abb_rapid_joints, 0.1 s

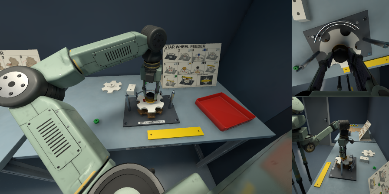R joints -31 114 68 113 59 99 -52, 554 -213 135, 0 0 -100, -61 -80 0, 42. Torso joints 607. Base. Head -25 43. Camera 231 -35 461, 66 -31 -69, -43 -90 0
MoveAbsJ [-31.1,114.3,67.6,112.9,58.6,99.4,-51.9], vmax, fine, tool0;
g_MoveTo 41.8;
Set_torso [606.5];
Set_base [0.0,0.0,0.0];
Set_head [-25.2,43.4];

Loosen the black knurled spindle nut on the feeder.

MoveAbsJ [-31.3,114.8,68.1,112.7,58.3,98.8,-79.3], vmax, fine, tool0;
g_MoveTo 33.0;
